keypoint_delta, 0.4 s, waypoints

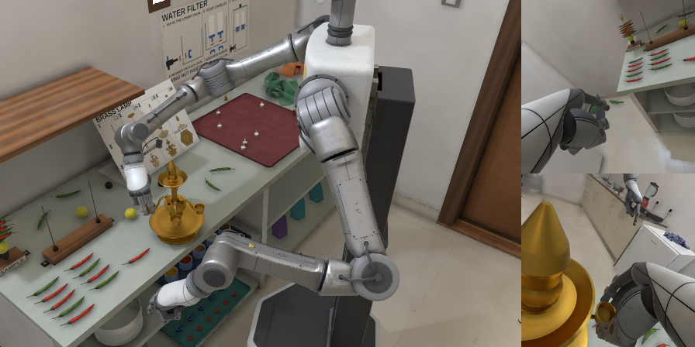R -332 1027 1190, 13 99 4, 16 2 -99, 27, tips 15 30 133, 26 74 135, 7 73 135, -11 47 60. L -178 987 731, 0 100 0, 100 0 -3, 0, tips 27 -85 102, 31 -119 131, 6 -43 70, -11 -41 64. Base. Camera 1189, 1 60 80, 100 -2 0

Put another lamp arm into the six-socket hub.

R500500503503499485499499514t497525491i498486496m500489496r500499500 L500499501501500500501500500t500501501i500501500m501500499r500500501 B500500500
